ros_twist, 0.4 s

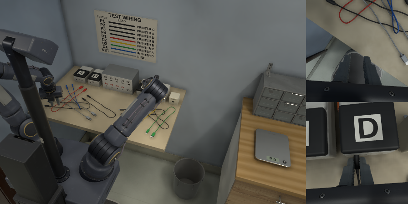R 663 -242 32, 49 0 -87, 0 -100 0, 10. L 317 235 139, 18 10 -98, 50 -87 0, 24. Base. Camera -548 -594 1116, 72 21 -66, 31 -95 3

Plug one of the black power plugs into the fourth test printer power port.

right_twist: {linear: {x: -0.001, y: 0.003, z: 0.000}, angular: {x: 0.00, y: 0.00, z: 0.00}}
right_gripper: {position: 0.022}
left_twist: {linear: {x: -0.001, y: 0.000, z: 0.000}, angular: {x: 0.00, y: 0.00, z: 0.00}}
left_gripper: {position: 0.024}
cmd_vel: {linear: {x: 0.000, y: 0.000}, angular: {z: 0.000}}
